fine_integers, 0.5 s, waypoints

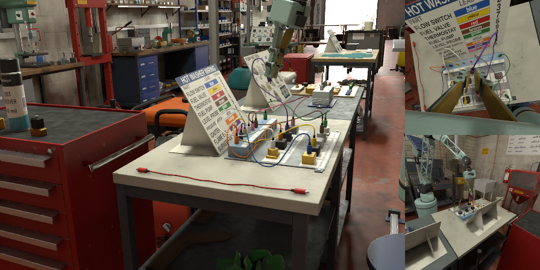R 508 -498 1125, 11 -26 -96, -99 9 -14, 14. Base. Camera 1791 189 1315, -75 -59 -28, -61 79 -3
50753,-49847,112509,20159,-22577,4105,1351,0,0,0

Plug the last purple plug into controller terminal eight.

42754,-55854,106886,19579,-18674,6133,0,-7,-6,-1
